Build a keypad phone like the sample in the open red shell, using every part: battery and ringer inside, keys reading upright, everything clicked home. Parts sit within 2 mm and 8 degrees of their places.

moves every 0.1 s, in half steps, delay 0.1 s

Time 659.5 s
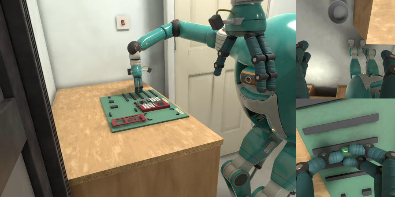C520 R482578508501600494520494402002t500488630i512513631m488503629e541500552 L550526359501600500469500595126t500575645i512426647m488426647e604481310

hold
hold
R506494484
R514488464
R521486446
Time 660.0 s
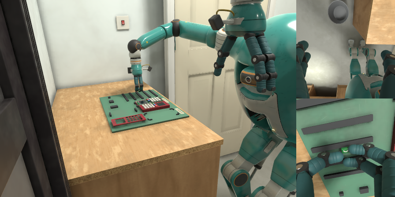C520 R483577506501600494520493402002t500488630i512513631m488502629e541499552 L550526359501600500469500595126t500575645i512426647m488426647e604481310

R528488432e483492483
R532492419e476494476
R534498413e473494472
R533504418e471498469
R529506426500498500500e470502467
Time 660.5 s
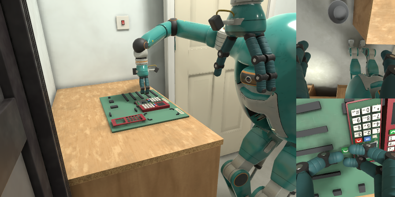C520 R492575484501600494520494402002t500488630i512513631m488502629e536498546 L550526359501600500469500595126t500575645i512426647m488426647e604481310

R523512442e474508474
R516514460
R510518479
R504518492
R500514497
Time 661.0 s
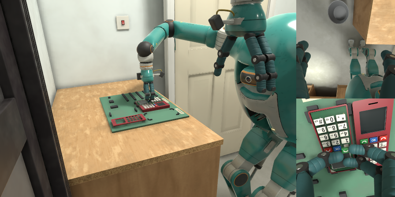C520 R497578473501600494520494402002t500488630i512513631m488502629e530499540 L550526359501600500469500595126t500575645i512426647m488426647e604481310

R500510500t500503499i500494497
R500506500
hold
hold
Rt500502499i500497498
Rt500501500i500499500
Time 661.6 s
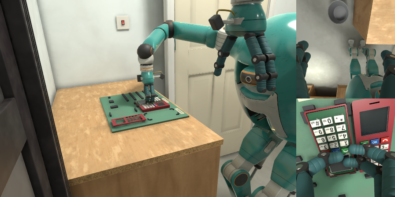C520 R497580472501600494520494402002t500488630i512513631m488502629e530500539 L550526359501600500469500595126t500575645i512426647m488426647e604481310

Rt500498500i500501500m500501500
Rt500497500i500503500m500503500
Rt500495500i500505500m500505500
Rt500492501i500508500m500511501
Rt500483501i500514499m500520501
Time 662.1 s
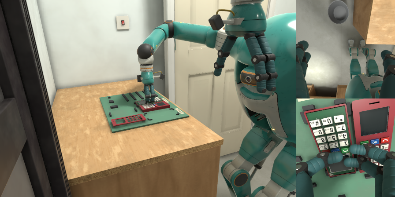C520 R497580472501600494520494402007t500486629i512515631m488505629e530500539 L550526359501600500469500595126t500575645i512426647m488426647e604481310

Rt500475501i500516501m500521502
Rt500476501i500511500m500518501
Rt500481500i500506499
Rt500487501m500506500
hold
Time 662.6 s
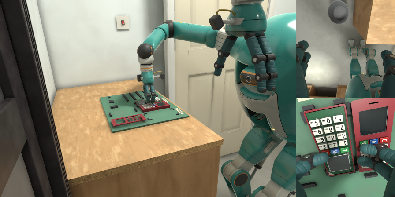C520 R497580472501600494520494402051t500461629i512531631m488529631e529500539 L550526359500600500469500595126t500575645i512426647m488426647e604481310

R500500503t500497503
R500494503t500500503
R500490500t500503503
R500486500t500506501
R503486498500494500500t500510499
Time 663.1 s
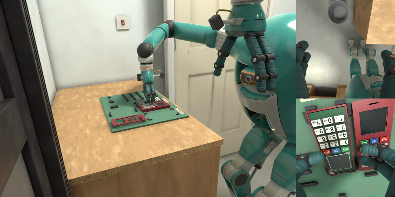C520 R497579473501600494520494402058t500456631i512532630m488531631e530500539 L550526359501600500469500595126t500575645i512426647m488426647e604481310

R508492494499482498500t500509498
R510496490497474500500
R512496489497470500500
R513496491499470498500
R515496490499470498500
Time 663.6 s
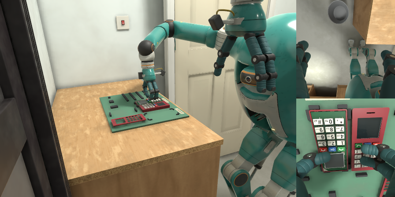C520 R499576471503600493537493408047t500467630i512532630m488531631e530500539 L550526359501600500469500595126t500575645i512426647m488426647e604481310

R514496488497470500500
R512496489497472500500
R512496489499472498500
R515496490500470500500e495492489
R511498492500476500500
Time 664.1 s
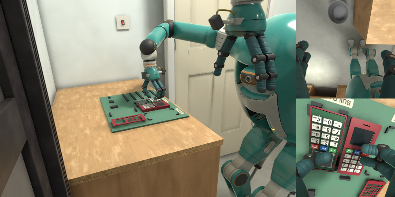C520 R503575468506600493561491422047t500467630i512532630m488531631e529500539 L550526359501600500469500595126t500575645i512426647m488426647e604481310

R504498495500488500500
hold
hold
hold
R496506498500516500500
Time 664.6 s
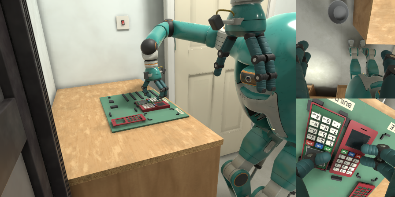C520 R504575467506600494570491429047t500467630i512532630m488531631e529499537 L550526359501600500469500595126t500575645i512426647m488426647e604481310

R492514496500534500500
R491518494500538500500
R494516495500536500500
R495514496500522500500
R499512498
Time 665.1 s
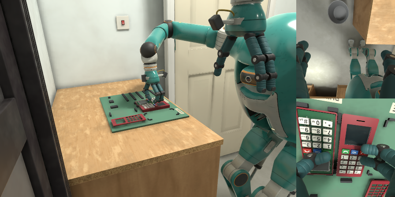C520 R502578466505600492549491413047t500467630i512532630m488531631e528500537 L550526359501600500469500595126t500575645i512426647m488426647e604481310

R500508500
hold
R504502502499490498500
R507502503499478498500
R508502504500474500500t500499501
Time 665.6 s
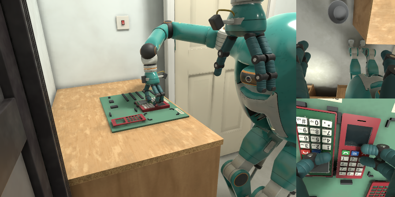C520 R502579466505600492551491414047t500468629i512532630m488531631e527501536 L550526359500600500469500595126t500575645i512426647m488426647e604481310

R506502505500474500500
R505502504499474498500
R505502504499476498500
R504502502500486500500
hold
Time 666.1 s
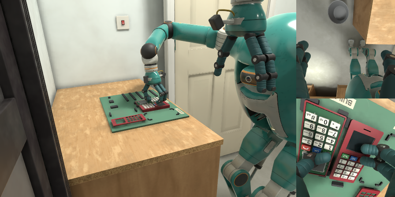C520 R504579467506600493569491428047t500467629i512532630m488531631e528501537 L550526359501600500469500595126t500575645i512426647m488426647e604481310

R501496502
R501490502
R500480500
R500476500500498500500t500501500
R500484500
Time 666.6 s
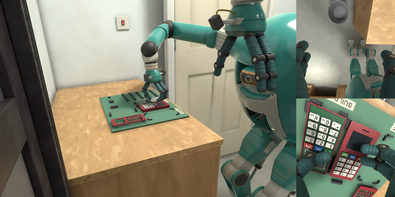C520 R504577467506600494569491429048t500467630i512532630m488531631e528500538 L550526359501600500469500595126t500575645i512426647m488426647e604481310

hold
hold
R496506498500512500500
R494512495500526500500
R494516495500530500500e498498497
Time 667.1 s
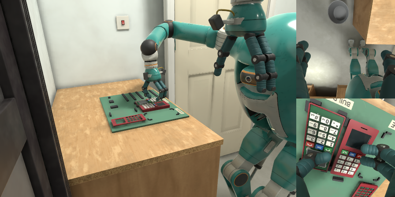C520 R504576467506600493567491427047t500467630i512532630m488531631e528500538 L550526359500600500469500595126t500575645i512426647m488426647e604481310

R494514495500528500500
R497512495500518500500
R499512498
hold
R500504500500502500500
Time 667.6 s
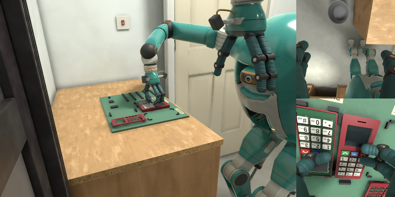C520 R502579465505600492552491415046t500468629i512532630m488531631e527501536 L550526359500600500469500595126t500575645i512426647m488426647e604481310

R499504498500512500500t500499500
R496502498500524500500
R493502497499530498500
R493502497499528498500
R496502498500518500500
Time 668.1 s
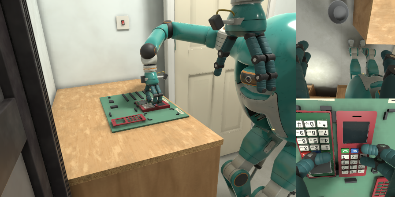C520 R501579465504600491535491407047t500468629i512532630m488531631e527501536 L550526359501600500469500595126t500575645i512426647m488426647e604481310

hold
R500496500t500499501
R500490500500496500500
R502488503498482501500
R506488505498468501500
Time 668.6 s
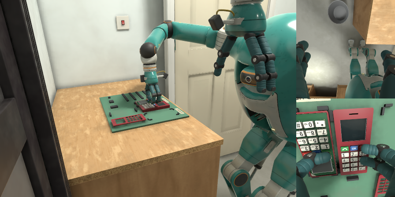C520 R501578465503600491533491406048t500467630i512532630m488531631e527500536 L550526359501600500469500595126t500575645i512426647m488426647e604481310

R509490506500460500500t500501500
R511492505500460500500
R511492505500460500500
R509492506502462499500
R505496504502478499500e500490497
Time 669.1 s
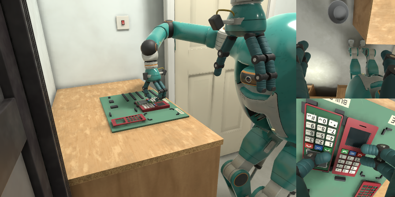C520 R504575466505600493565491425047t500467630i512532630m488531631e529500538 L550526359501600500469500595126t500575645i512426647m488426647e604481310

R501500502499492498500
R500498500
R500500500500502500500
R500500500
hold
